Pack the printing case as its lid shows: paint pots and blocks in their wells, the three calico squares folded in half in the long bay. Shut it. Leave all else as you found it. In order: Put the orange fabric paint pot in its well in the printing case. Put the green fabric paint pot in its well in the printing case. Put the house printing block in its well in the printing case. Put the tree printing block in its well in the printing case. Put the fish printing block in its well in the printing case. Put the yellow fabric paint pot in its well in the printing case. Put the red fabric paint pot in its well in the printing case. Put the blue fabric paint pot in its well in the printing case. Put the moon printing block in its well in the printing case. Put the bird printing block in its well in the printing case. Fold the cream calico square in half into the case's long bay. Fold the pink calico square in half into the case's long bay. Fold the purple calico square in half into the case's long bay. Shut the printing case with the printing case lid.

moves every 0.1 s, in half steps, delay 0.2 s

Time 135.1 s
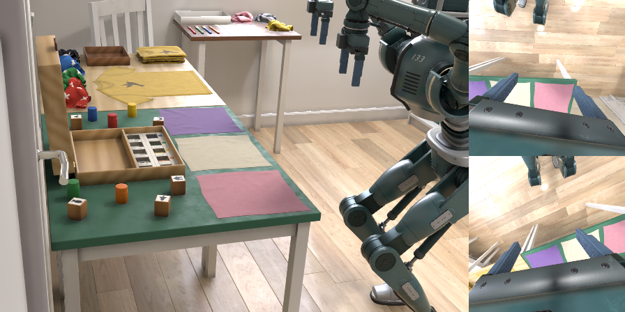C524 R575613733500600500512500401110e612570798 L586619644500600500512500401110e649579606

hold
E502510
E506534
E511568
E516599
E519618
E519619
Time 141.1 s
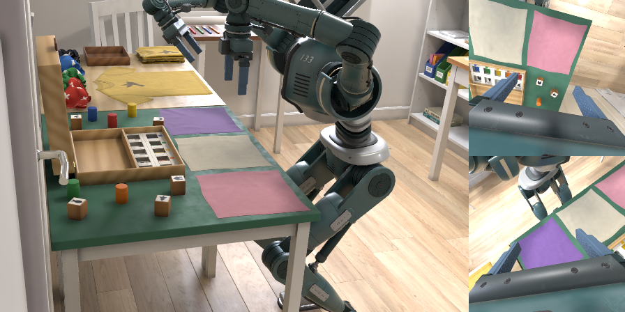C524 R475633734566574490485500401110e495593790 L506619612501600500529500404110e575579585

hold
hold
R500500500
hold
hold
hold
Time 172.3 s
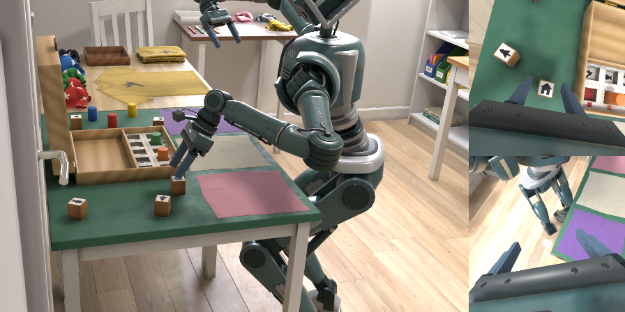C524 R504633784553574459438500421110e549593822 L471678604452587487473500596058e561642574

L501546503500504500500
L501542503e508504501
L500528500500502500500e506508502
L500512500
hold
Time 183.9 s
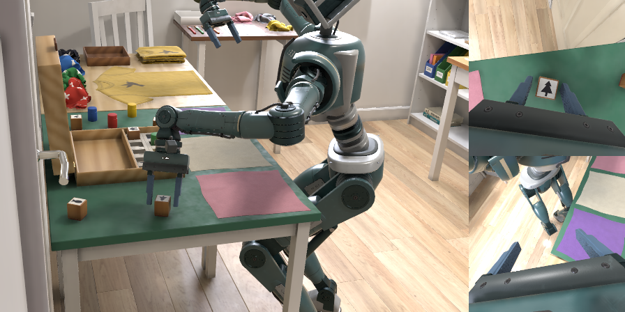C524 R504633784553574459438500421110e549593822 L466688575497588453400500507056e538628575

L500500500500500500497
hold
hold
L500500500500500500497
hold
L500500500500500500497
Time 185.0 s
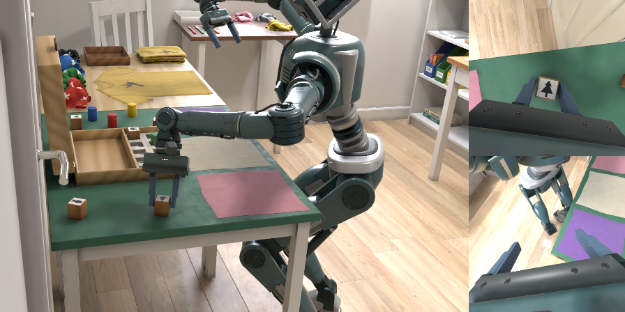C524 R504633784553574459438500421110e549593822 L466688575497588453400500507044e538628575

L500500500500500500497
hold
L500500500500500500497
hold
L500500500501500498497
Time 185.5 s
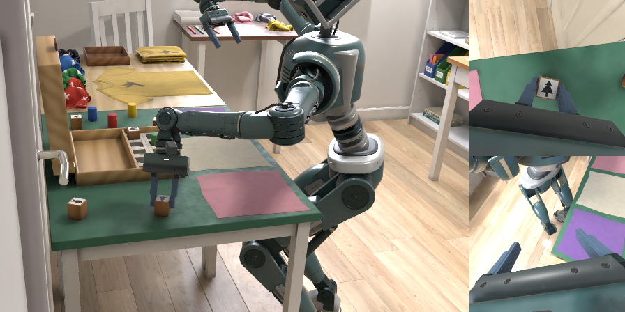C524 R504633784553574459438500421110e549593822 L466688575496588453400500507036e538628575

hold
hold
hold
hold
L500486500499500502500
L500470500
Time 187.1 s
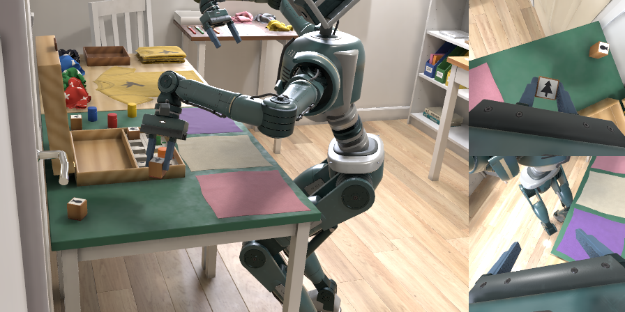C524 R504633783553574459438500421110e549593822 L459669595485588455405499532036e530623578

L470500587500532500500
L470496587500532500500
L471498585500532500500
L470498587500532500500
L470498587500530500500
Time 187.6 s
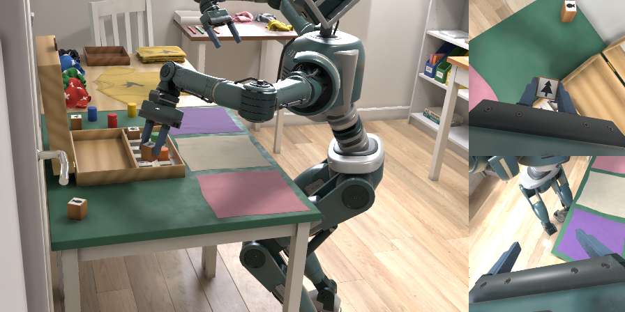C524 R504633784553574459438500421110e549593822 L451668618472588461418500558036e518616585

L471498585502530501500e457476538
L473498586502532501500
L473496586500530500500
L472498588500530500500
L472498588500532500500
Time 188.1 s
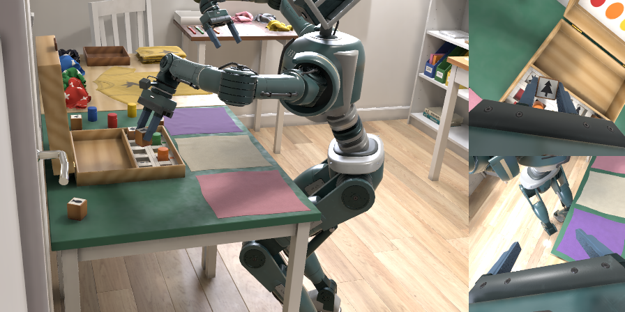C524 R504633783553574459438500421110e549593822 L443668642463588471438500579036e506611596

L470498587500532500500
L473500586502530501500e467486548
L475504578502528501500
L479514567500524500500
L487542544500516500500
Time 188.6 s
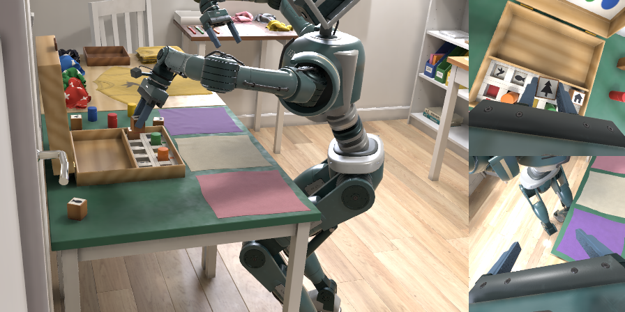C524 R504633784553574459438500421110e549593822 L436668665456588483463500593036e496608609

L493562519
L497558503
L497538501
L500518500
hold
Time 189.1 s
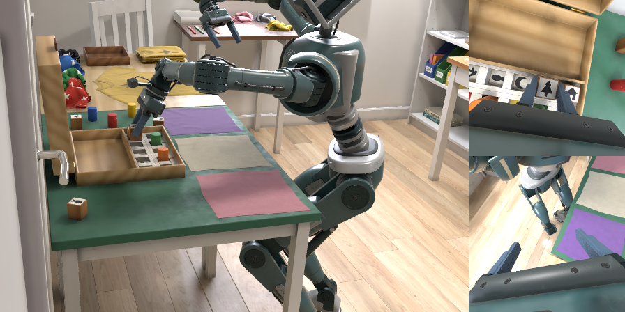C524 R504633783553574459438500421110e549593822 L434680671455588486470500595036e492613614

L503502499500502500500
hold
hold
L502502501
L506506502
L506512502
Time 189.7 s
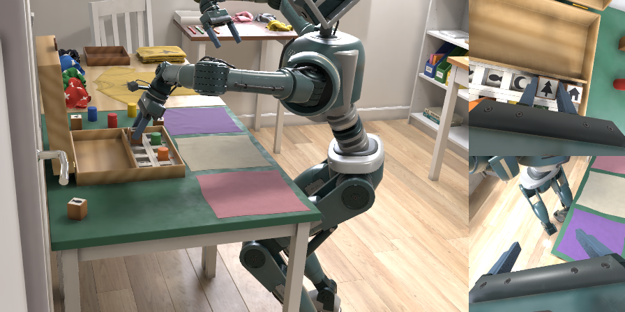C524 R504633784553574459438500421110e549593822 L434681671455588486471500596036e492614613

L502514501
L500514500
L498514499
L500512500
L500510500
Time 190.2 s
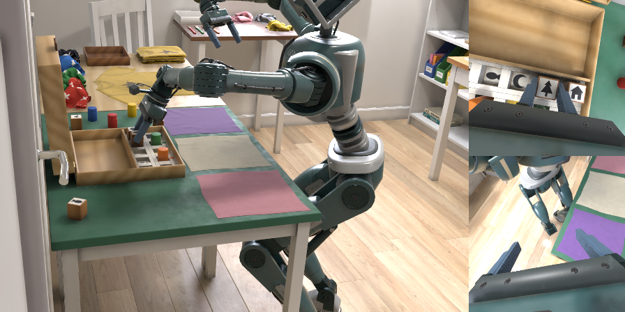C524 R504633784553574459438500421110e549593822 L435685671455588486471500596036e491615614

hold
L500502500500500500505
hold
hold
hold
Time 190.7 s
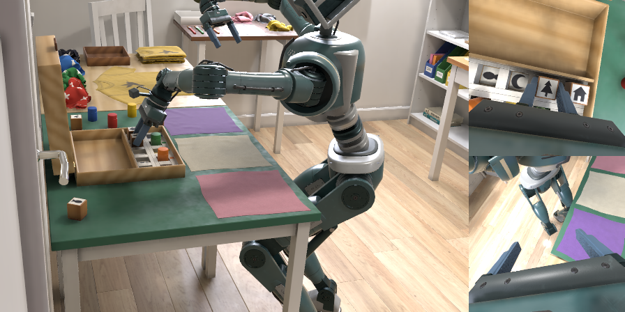C524 R504633784553574459438500421110e549593822 L435686671455588486471500596041e491616614

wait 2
L499488502
L499474502
L500452500e508472494
L500436494
L500440475500496500500
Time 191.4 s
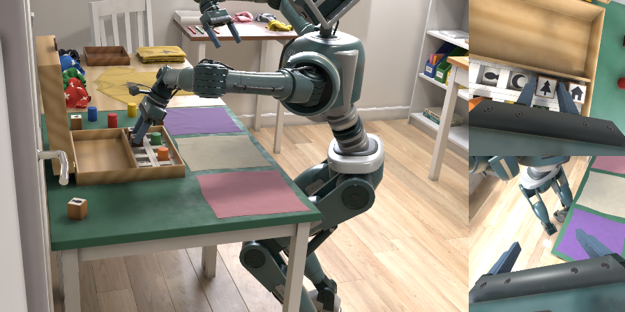C524 R504633784553574459438500421110e549593822 L435683671455588486471500596041e492613614

L501458454500490500503
L499478434499484502500
L500492420499482504505
L501498411499480502500
L501498411497480501506e534504457
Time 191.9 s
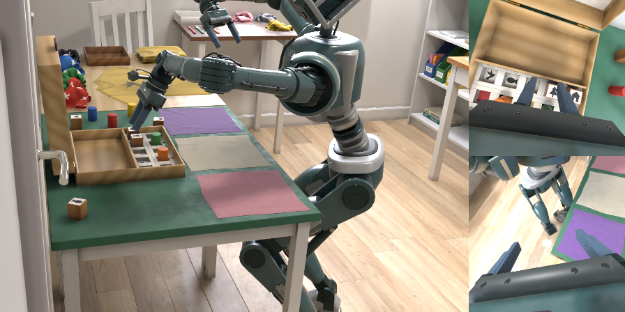C524 R504633784553574459438500421110e549593822 L435671660455588482463500593041e498611604

L499498411497480503500e535504459
L501498411499480504500e537508460
L501498411499480502500
L501496410497480501504
L501498411497480501500
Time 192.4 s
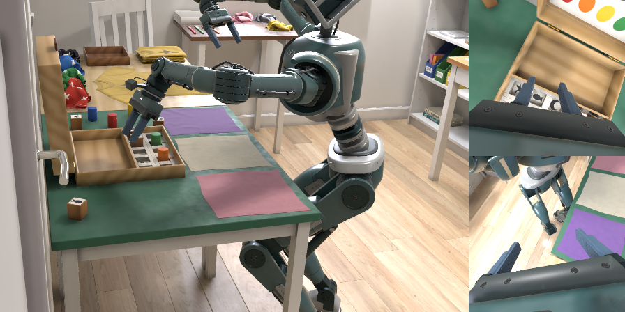C524 R504633784553574459438500421110e549593822 L435670636457586473446499584047e508613593

L501498411497480503500
L501496411497480503500
L503496412497480501504
L501498411497480501500
L498500413497480501500
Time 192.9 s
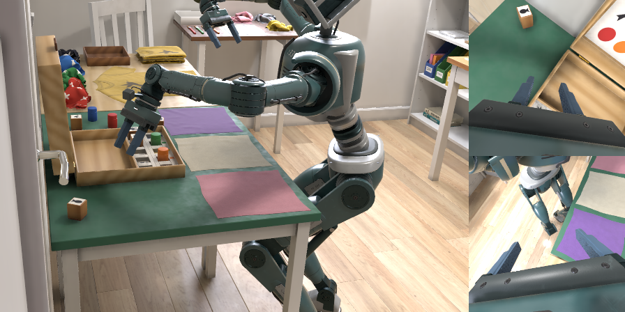C524 R504633784553574459438500421110e549593822 L435669611462585464431500573054e517617586

L488504418499478502500e508502494
L478508423499478502500e494494504
L466512427497476501500
L454514431498476499503
L449518434500476500500
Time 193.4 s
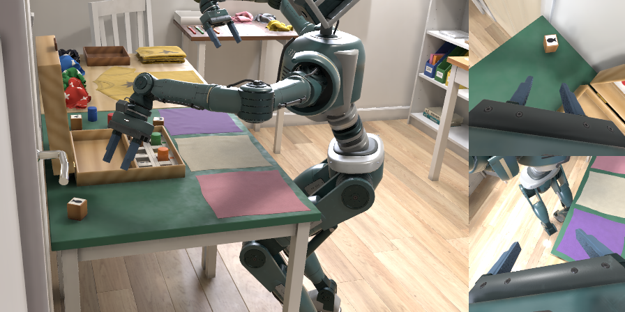C524 R504633784553574459438500421110e549593822 L432671589469584456418500557055e517618585

L451518434500476500500
L452518437499476502500
L454516442499480502500
L466512459500484500500
L481508476500490500500
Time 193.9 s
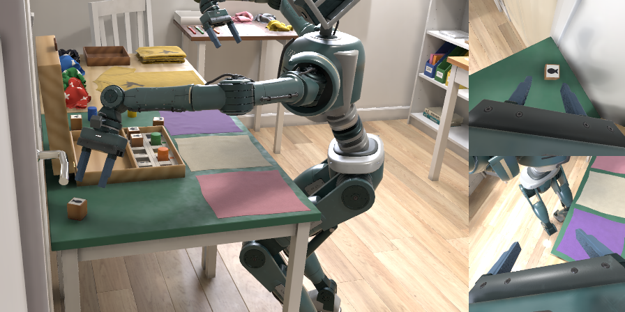C524 R504633784553574459438500421110e549593822 L419675570480584449407500537058e503619597

L491504490
hold
hold
hold
L501510498500498500500
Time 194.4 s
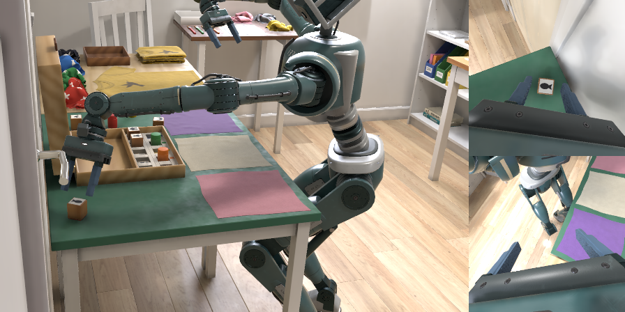C524 R504633784553574459438500421110e549593822 L415676566483584448405500532058e499621601

L501522498500496500497
L499540497502494501500
L496548494502494501500
L496542494500494500500
L497528497
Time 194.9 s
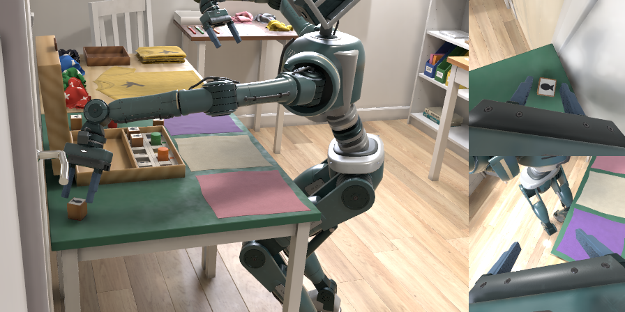C524 R504633783553574459438500421110e549593822 L415684565485584448404500528055e497625604

L498514499
L500504500
L500500500500500500497
L500500500
L500500500500500500497
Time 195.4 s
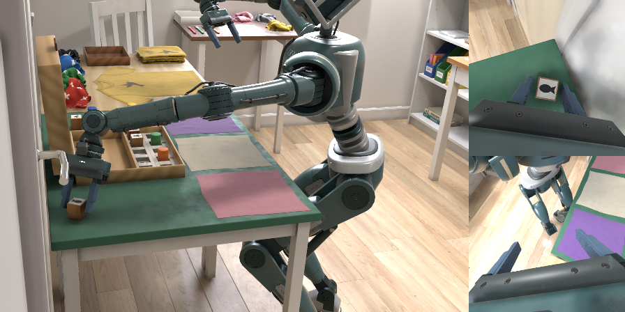C524 R504633784553574459438500421110e549593822 L414688564485584448404500527052e495627606

hold
L500500500500500500497
hold
L500500500500500500497
hold
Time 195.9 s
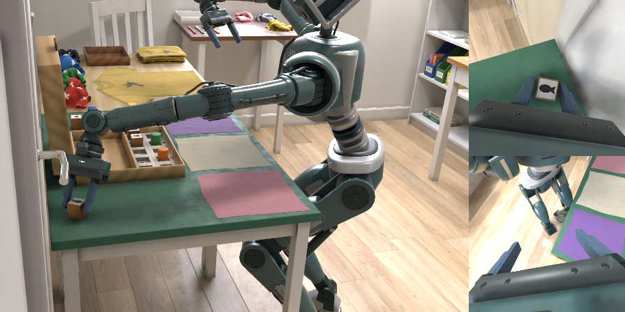C524 R504633784553574459438500421110e549593822 L414688564485584448404500527046e495627606

L500500500500500500497
hold
L500500500500500500497
hold
L500500500500500500497
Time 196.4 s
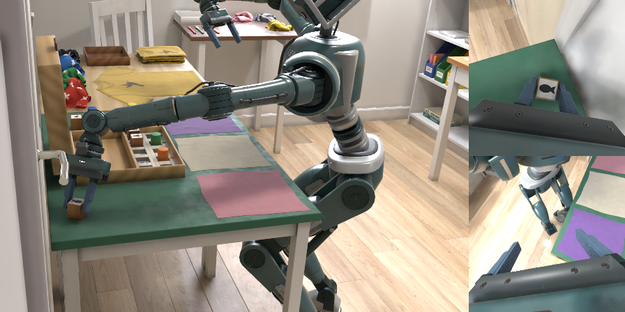C524 R504633784553574459438500421110e549593822 L414688564485584448404500527037e495627606

hold
hold
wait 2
L504486501
L508470507
L517454518500504500500
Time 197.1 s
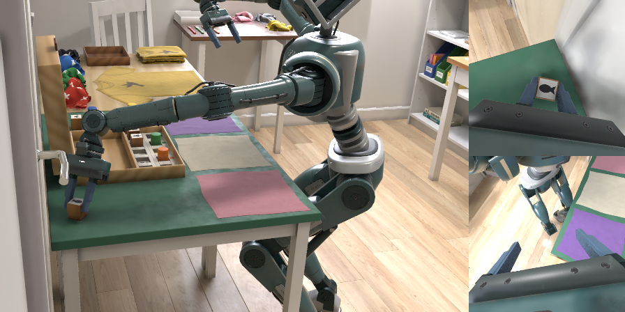C524 R504633783553574459438500421110e549593822 L415687565485584448404500527036e496626605

L526444534498512499500
L537448551500522500500
L544456562500530500500e567470441
L547462567500534500500
L546466571500534500500
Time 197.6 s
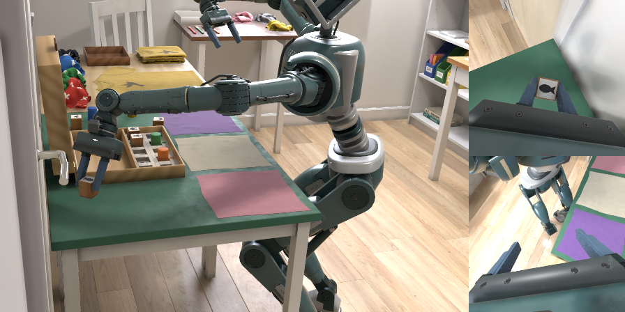C524 R504633783553574459438500421110e549593822 L423674575478584450409500541036e509617592

L538474574501532498500
L529482582501532498500
L523492588500532500500
L520498589500530500500
L517500592500530500500
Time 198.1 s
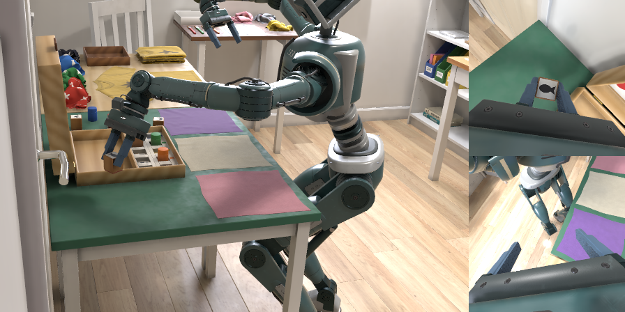C524 R504633784553574459438500421110e549593822 L432668597463584459425500567036e519618584

L517500592501530498500
L519500593501532498500e491486508
L519500593500532500500
L519498591500530500500
L519502593500530500500
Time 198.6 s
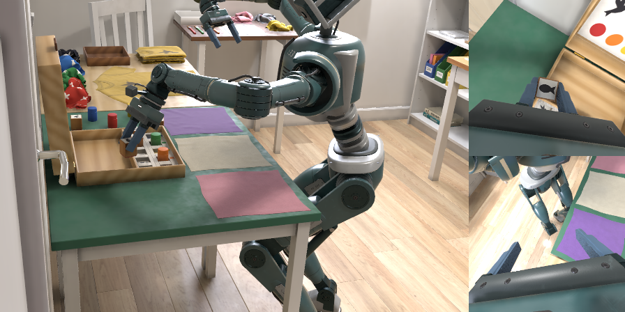C524 R504633784553574459438500421110e549593822 L437667622453584471448500585036e517616586

L518506589500528500500
L516514577500526500500
L510540550501518498500
L505564523e487506508
L500560506502502501500
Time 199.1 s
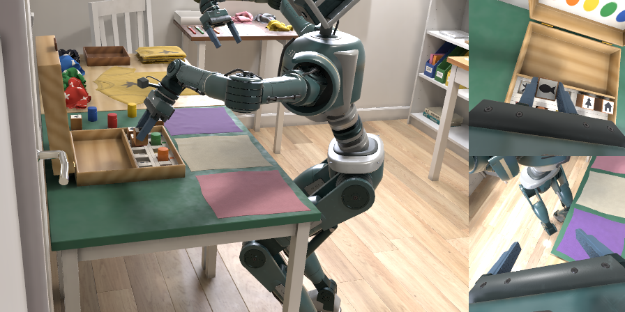C524 R504633784553574459438500421110e549593822 L442672643448584483469501595036e511615590

L499540502
L501520498500500500500
hold
L500500500
hold
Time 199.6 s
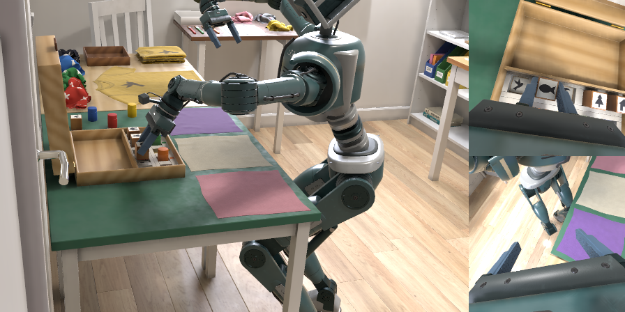C524 R504633784553574459438500421110e549593822 L442681644448584484470500595036e510617591

hold
L502502501
L504504499
L503508499
L500512500
L500514500
L500514500
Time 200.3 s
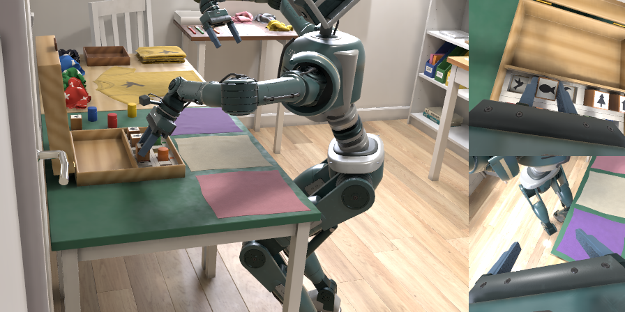C524 R504633784553574459438500421110e549593822 L442683644448584484470500595036e509617591

L500512500
L500510500
L500506500
L500502500500500500505
hold
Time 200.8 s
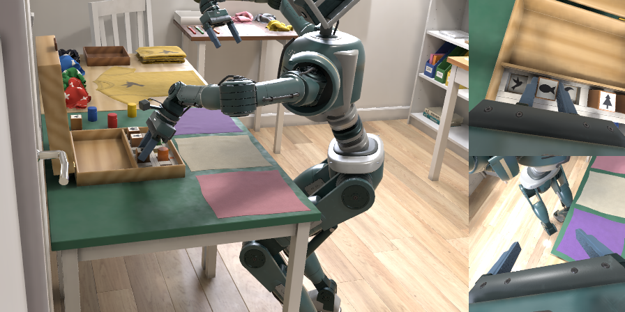C524 R504633784553574459438500421110e549593822 L442686643448584484470500595036e509618591

hold
hold
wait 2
L500490500500502500500
L500474500
L500450500
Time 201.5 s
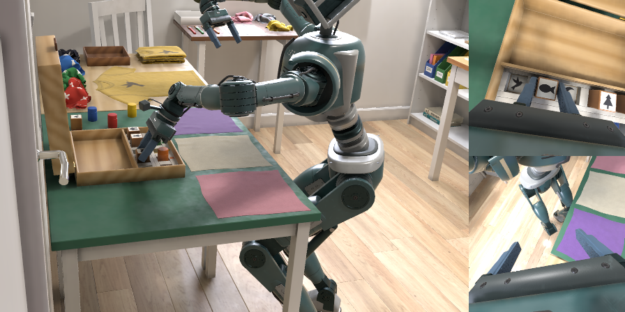C524 R504633784553574459438500421110e549593822 L442685644448584484471500596041e509618591

L502434501501502498500
L508440501498508495500
L512454502494516492500e513482492
L516470503493524489500e513486494
L518480504491528489500e514492490
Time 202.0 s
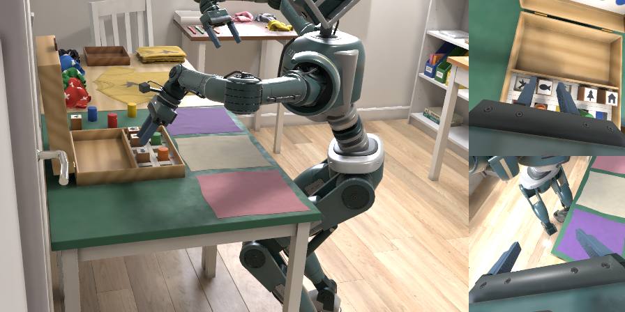C524 R504633784553574459438500421110e549593822 L444671644450585486477503597041e512614589

L520486503489530488500
L520486503489532488503
L520488503492530487500
L520488503492530487500
L520486503491532489500
